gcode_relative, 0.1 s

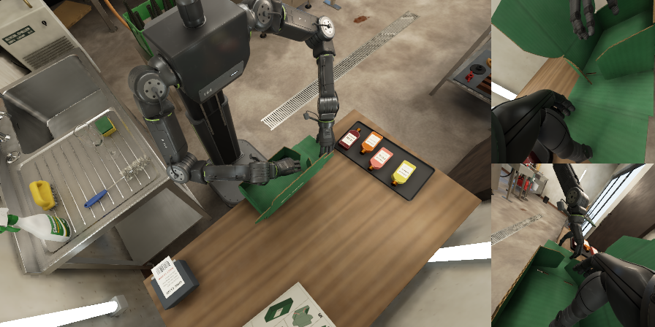R 430 19 87, -5 17 -98, 28 95 15, 81, tips 13 -11 103, 17 87 105, 3 90 106, -11 90 102, -23 86 87. L 446 224 18, -2 -4 -100, -82 58 -1, 61, tips 13 -2 104, 17 -76 105, 3 -76 105, -10 -76 102, -23 -78 91. Base. Camera 664 -282 945, -38 21 -90, 65 75 -10

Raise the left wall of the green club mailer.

T1 G91 G1 X-1.4 Y17.6 Z-1.1 A1.7 B0.5 C3.0 S80.6
T2 G91 G1 X-0.1 Y-0.2 Z-2.0 A0.0 B0.0 C0.0 S61.1
